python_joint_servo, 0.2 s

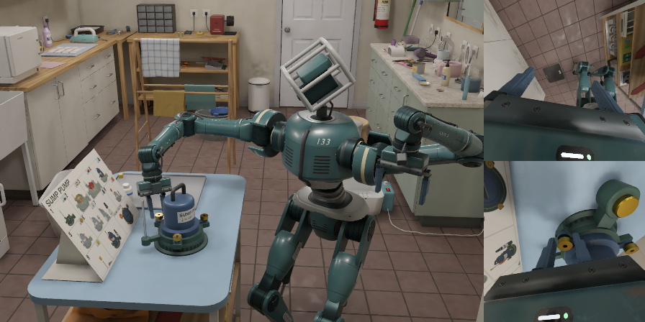R joints 95 69 -97 91 -77 75 -41, 493 -365 79, 13 26 -96, -88 48 0, 33. L joints 168 70 -135 103 119 -115 29, 331 402 319, 0 0 -100, 0 -100 0, 110. Torso joints 325. Base. Camera 1560 784 924, -74 -55 -39, -59 80 0
right.servo_j([1.665, 1.202, -1.699, 1.586, -1.342, 1.310, -0.724])
right.gripper.move(0.033)
left.servo_j([2.936, 1.226, -2.364, 1.789, 2.070, -2.005, 0.502])
left.gripper.move(0.110)
torso.move(0.325)
base.move(0.000, 0.000, 0.000)

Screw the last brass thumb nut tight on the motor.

right.servo_j([1.659, 1.106, -1.698, 1.413, -1.232, 1.447, -1.303])
right.gripper.move(0.042)
left.servo_j([2.936, 1.223, -2.362, 1.786, 2.072, -2.006, 0.501])
torso.move(0.324)
